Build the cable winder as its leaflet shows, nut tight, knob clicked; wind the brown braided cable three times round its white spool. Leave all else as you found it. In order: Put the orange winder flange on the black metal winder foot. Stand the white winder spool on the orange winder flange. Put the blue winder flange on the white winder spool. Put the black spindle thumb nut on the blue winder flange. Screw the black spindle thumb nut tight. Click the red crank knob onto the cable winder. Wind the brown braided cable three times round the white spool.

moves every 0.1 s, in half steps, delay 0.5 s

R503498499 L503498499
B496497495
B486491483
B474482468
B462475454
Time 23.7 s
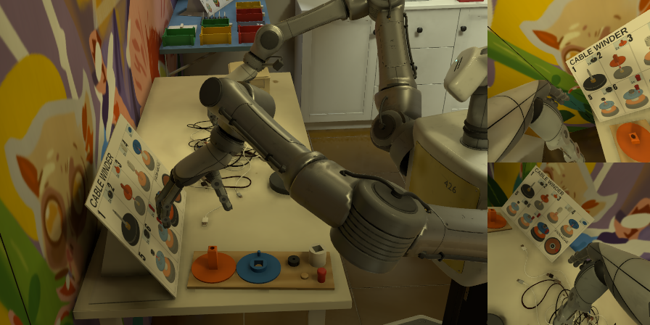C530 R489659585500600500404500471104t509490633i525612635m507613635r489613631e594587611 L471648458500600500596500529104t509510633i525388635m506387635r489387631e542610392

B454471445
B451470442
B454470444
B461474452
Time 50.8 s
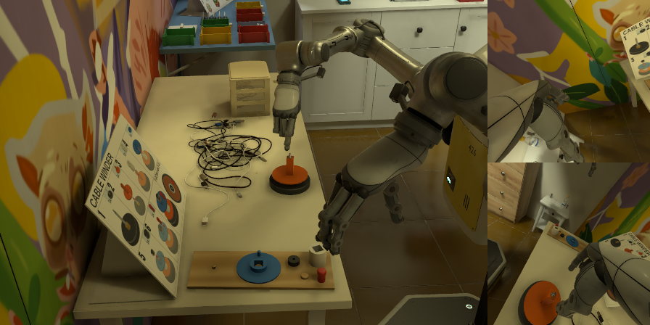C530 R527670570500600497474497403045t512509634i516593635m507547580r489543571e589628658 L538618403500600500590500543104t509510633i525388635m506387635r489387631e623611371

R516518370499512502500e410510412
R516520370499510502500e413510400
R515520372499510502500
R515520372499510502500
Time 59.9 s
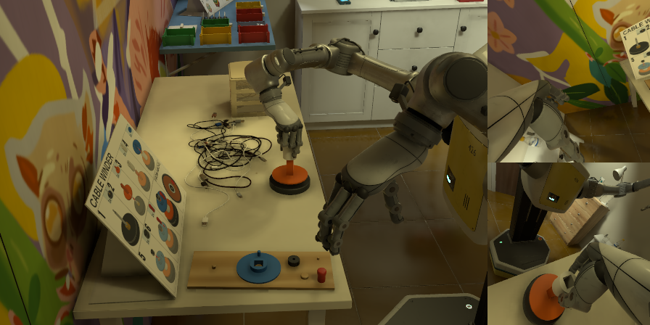C530 R526681575502600498553497415022t514522634i516571636m507549568r489547560e574640650 L538618403500600500590500543104t509510633i525388635m506387635r489387631e623611371

Rt501523495
Rt501523495
Rt501523495
R502496501504500500500t501523495
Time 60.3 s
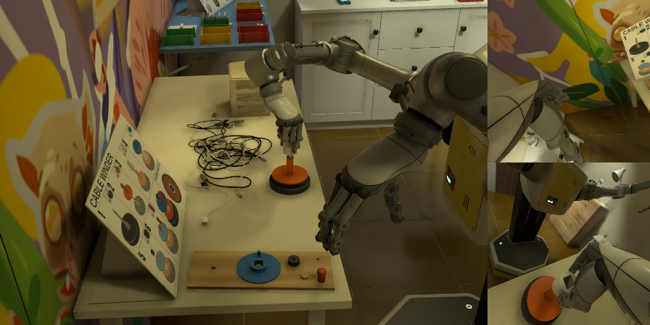C530 R526676574502600498553497415022t514522634i517571636m507549568r489547560e574638650 L538618403500600500590500543104t509510633i525388635m506387635r489387631e623611371

R501492503509500501500t501523495
R502494501509498501500t501523495
R502500501t501523495
R502506501502500501500t501523495
R502510501t501523495
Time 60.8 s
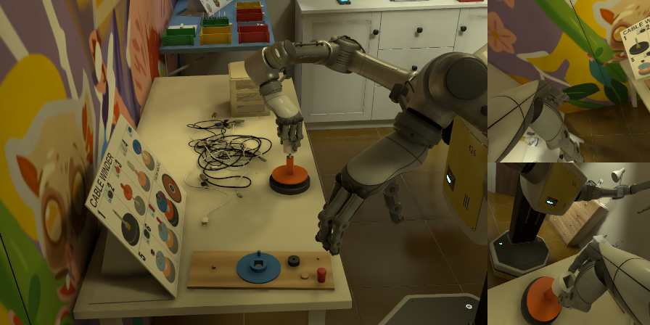C530 R526676575502600499553498415022t514522634i517571636m507549568r489547560e574638650 L538618403500600500590500543104t509510633i525388635m506387635r489387631e623611371

R503510502t501523495
R502510501t501523495
R502510501t501523495
R502510501t501523495i502479493
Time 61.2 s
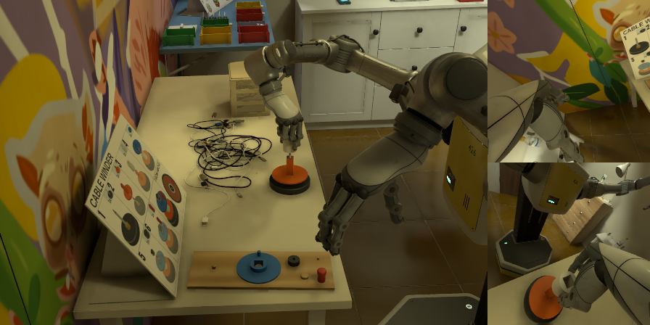C530 R526676575502600503554502416022t514522634i517571636m507549568r489547560e573637649 L538619403500600500590500543104t509510633i525388635m506387635r489387631e623611371

R502510501t502523495
R502510501t502523495
R502510501t502523495
R502510501t502522495
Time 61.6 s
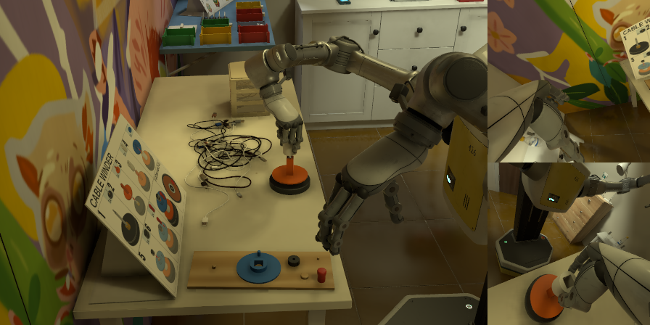C530 R526678575501600504554502416022t514522634i517571636m507549568r489547560e573638649 L538618403500600500590500543104t509510633i525388635m506387635r489387631e623611371

R502510501t502522495
R502512501t502522495
R502516501t502522495
R501500503t502522495
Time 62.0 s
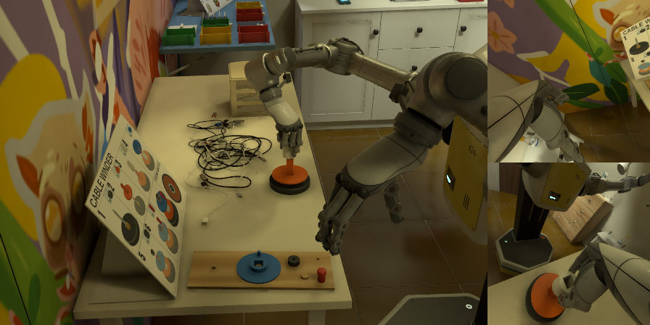C530 R526681575501600504554502416022t514522634i516571635m507549568r489547560e573640649 L538618403500600500590500543104t509510633i525388635m506387635r489387631e623611371

R501498503t502523495i503481494
Rt502524495
Rt502524495
R502500501t502523495
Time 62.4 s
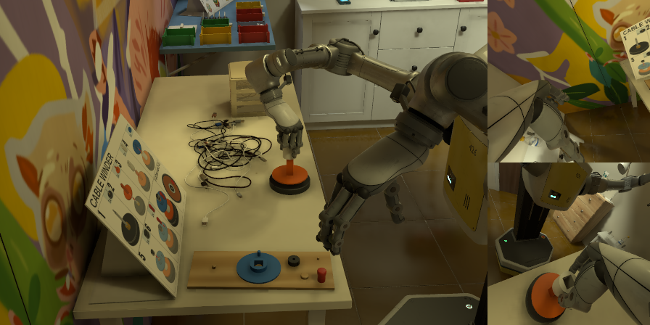C530 R526682575501600503554502416022t514521634i516570635m507549568r489547560e573640650 L538618403499600500590500543104t509510633i525388635m506387635r489387631e623611371

Rt501523495
R502498501t501523495
R502486501t501523495
R502470501t501523495
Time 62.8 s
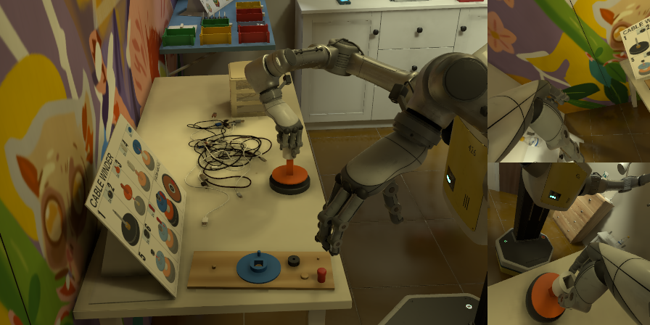C530 R526681575501600504554502416022t514521634i516570635m507549568r489547560e573640649 L538619403500600500590500543104t509510633i525388635m506387635r489387631e623611371

R503462499t501524495
R503468499t501524495
R502480501t501524495
Rt501523495
R502498501t501523495
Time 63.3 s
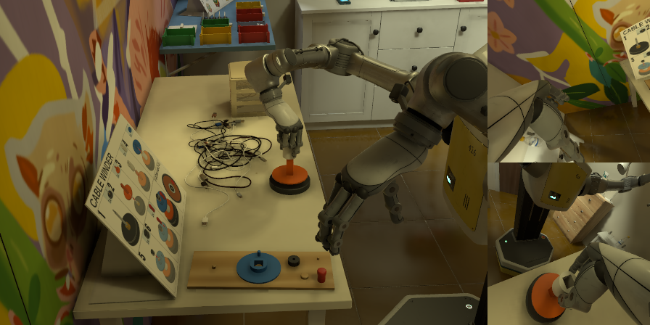C530 R526680575501600504554502416022t514521634i516570635m507549568r489547560e573639649 L538619403500600500590500543104t509510633i525388635m506387635r489387631e623611371

Rt501523494
Rt501523494
R500502500502496497500t501523494
R501506498504492493500t501522495
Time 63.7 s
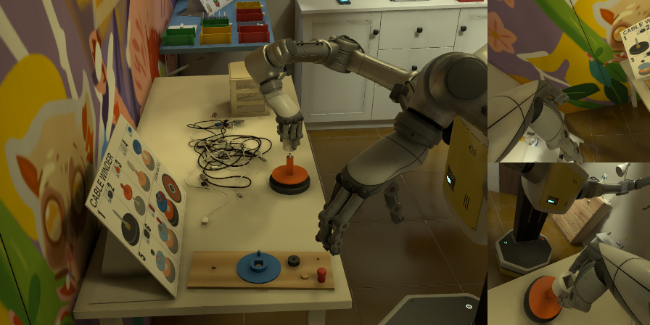C530 R526674575501600504554502416022t514522634i516571635m507549568r489547560e573637649 L538618403500600500590500543104t509510633i525388635m506387635r489387631e623611371

R501508498503492495500t501522495
R503510499t501523495
R502510501t501523495
R502510501t501523495
R502510501t501523494
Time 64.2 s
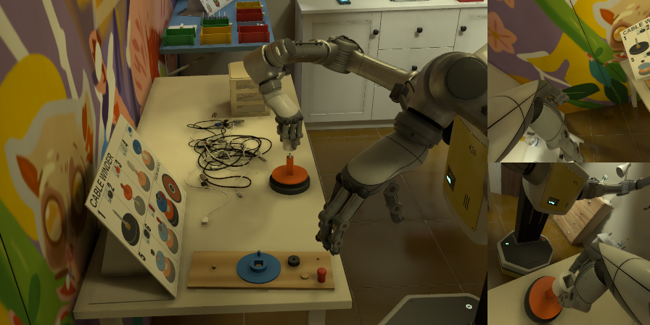C530 R526675575504600505556502417022t514522634i516571635m507549568r489547560e571638647 L538618403499600500590500543104t509510633i525388635m506387635r489387631e623611371

R502510501t501523494
R502508501t501523494
R502508501t501522495
R502510501t501522495
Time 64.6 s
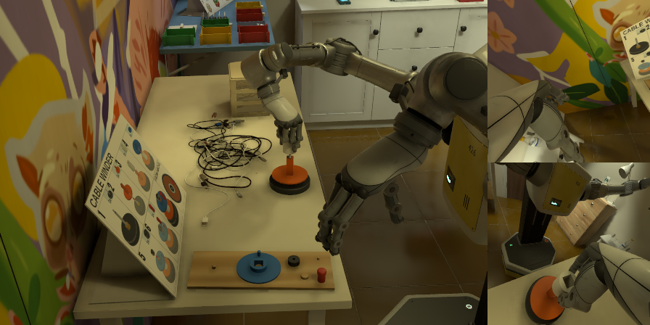C530 R526677574504600506558502418022t514522634i516571635m507549568r489547560e570639647 L538618403500600500590500543104t509510633i525388635m506387635r489387631e623611371

R502510501t501522495
R502510501t501522495
R502510501t501522495
R502510501t501522495
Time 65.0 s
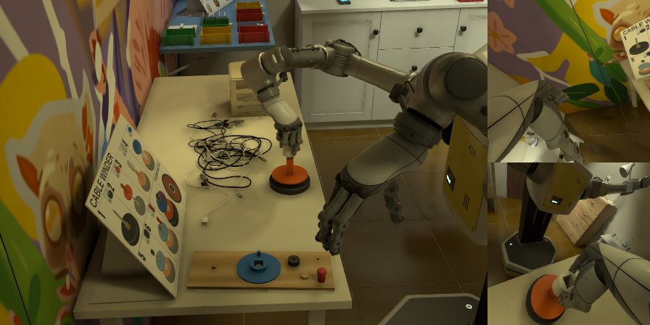C530 R526680575504600506558502418022t514522634i516571635m507549568r489547560e570640647 L538618403500600500590500543104t509510633i525388635m506387635r489387631e623611371

R502514501t501522495
R502500501t501522495
Rt501522495
Rt501523495
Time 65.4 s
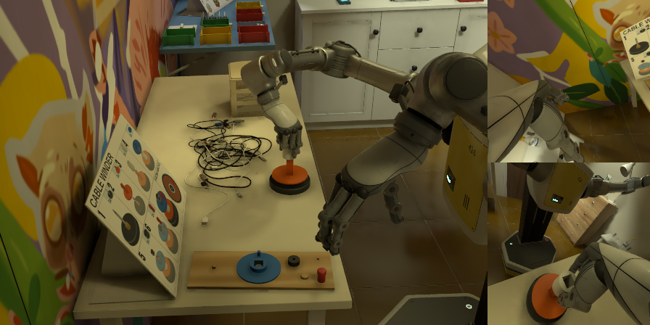C530 R526681575504600506558502418022t514522634i516571635m507549568r489547560e570641647 L538618403499600500590500543104t509510633i525388635m506387635r489387631e623611371

Rt501523495
Rt501523495
Rt501523495
R502500501t501523495
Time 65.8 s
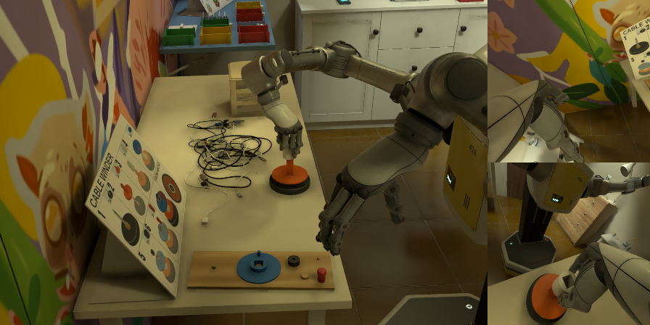C530 R526681574504600506558502418022t514521634i516571635m507549568r489547560e570641647 L538619403500600500590500543104t509510633i525388635m506387635r489387631e623611371

R502488501t501523495
R502474501t500523495
R502464501t501523495
R503466502t501523495
R502476501t501523495
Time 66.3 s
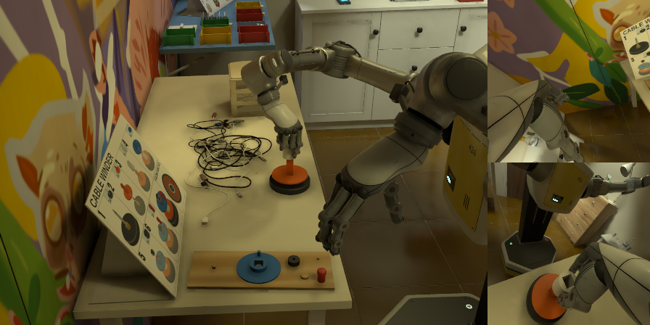C530 R526681574504600506558502418022t514521634i516571635m507549568r489547560e570641647 L538618403500600500590500543104t509510633i525388635m506387635r489387631e623611371

Rt500523495
Rt500523495
Rt500523495
Rt500523495
